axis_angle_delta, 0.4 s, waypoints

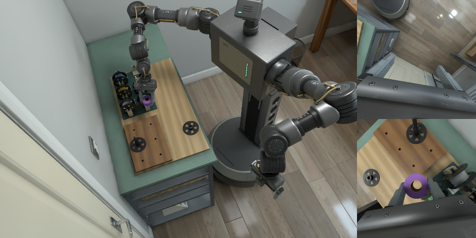R 504 -285 163, 30 29 -91, 68 -73 -1, 55. L 438 490 365, 0 0 -100, 0 100 0, 110. Base. Camera 834 691 1500, -24 -48 -84, -79 60 -12

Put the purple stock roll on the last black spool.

right position: 12.2 8.1 1.9; rotation: -0.03 0.01 1.00 5.4; gripper: 5.1
left position: 0.0 0.0 0.0; rotation: -0.91 0.42 0.00 0.1
base: 0.0 0.0 0.0
